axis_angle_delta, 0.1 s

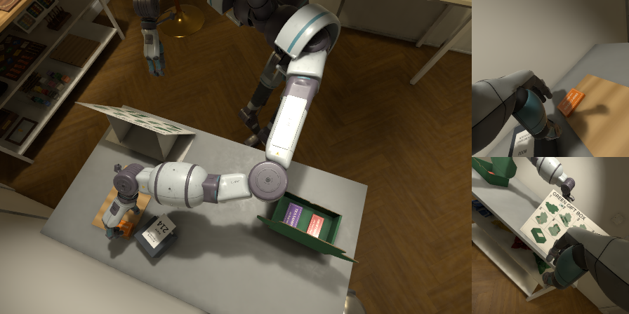R 446 -299 1027, 6 6 -100, 70 71 9, 28, tips 22 34 153, 30 82 155, 6 82 155. L 937 191 954, 11 9 -99, -97 -22 -13, 70, tips 22 -13 153, 30 -103 155, 6 -103 154. Base. Camera 642 578 1893, -20 -32 -93, -78 62 -5

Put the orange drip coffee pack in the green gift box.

right position: 0.0 0.0 0.0; rotation: 0.98 -0.18 0.05 0.1; gripper: 2.8; thumb: 0.0 0.0 0.0; middle: 0.0 0.0 0.0
left position: 2.9 -1.6 -0.8; rotation: 0.07 -0.19 0.98 9.7; gripper: 7.0; thumb: 0.0 0.0 0.0; index: 0.0 0.0 0.0; middle: 0.0 0.0 0.0
base: 0.0 0.0 0.0
